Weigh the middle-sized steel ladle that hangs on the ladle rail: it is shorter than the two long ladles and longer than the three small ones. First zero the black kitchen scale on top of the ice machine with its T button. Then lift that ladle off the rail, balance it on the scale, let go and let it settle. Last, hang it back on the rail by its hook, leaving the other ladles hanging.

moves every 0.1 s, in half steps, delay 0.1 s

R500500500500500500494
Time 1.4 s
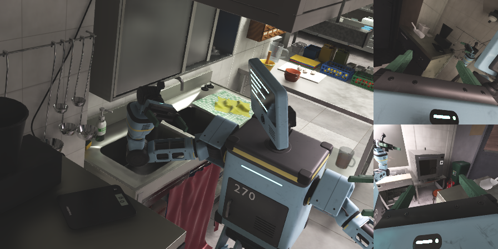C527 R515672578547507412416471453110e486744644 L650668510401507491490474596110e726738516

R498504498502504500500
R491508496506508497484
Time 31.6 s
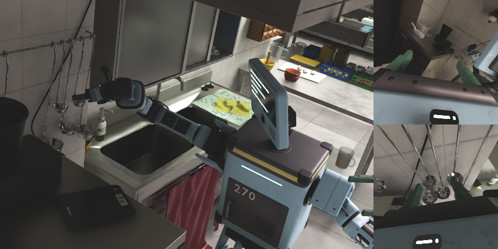C527 R423689646419545537541500591070e491712682 L650668510401507491490474596110e726738516

R512496490
hold
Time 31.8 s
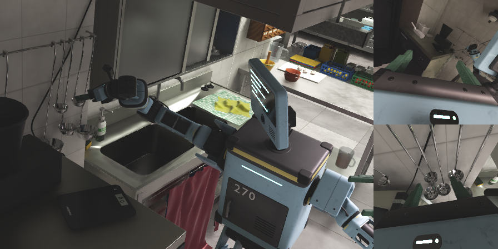C527 R424689644418546534539500592070e491712682 L650668510401507491490474596110e726738516

R500500500
hold
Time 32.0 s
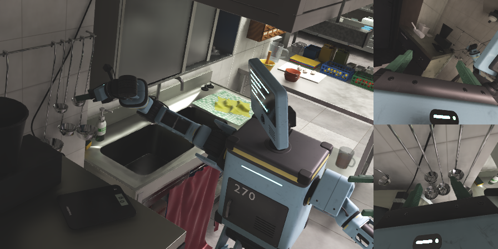C527 R424689644418547534539500592070e491711682 L650668510401507491490474596110e726738516

hold
hold
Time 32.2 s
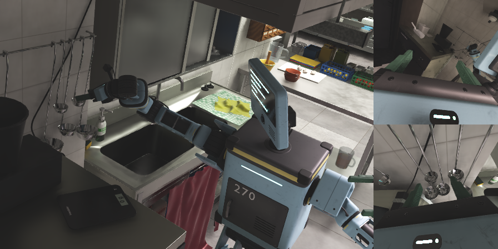C527 R424689644418547534539500592070e491711682 L650668510401507491490474596110e726738516

hold
hold
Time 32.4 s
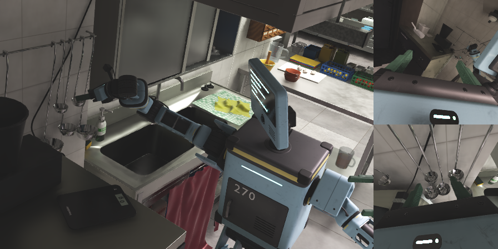C527 R424689644419547534539500592070e491711682 L650668510401507491490474596110e726738516

hold
hold
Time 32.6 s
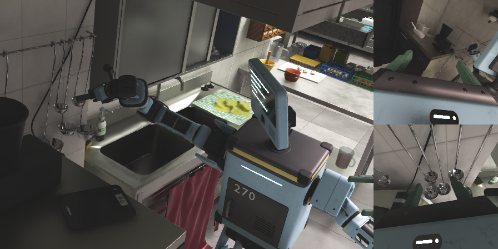C527 R424689644419547534539500592070e491711682 L650668510401507491490474596110e726738516

hold
hold
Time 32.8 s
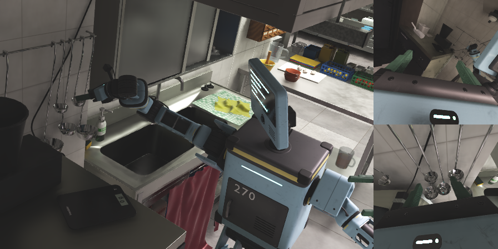C527 R424689644419547534539500592070e491711682 L650668510401507491490474596110e726738516

hold
hold
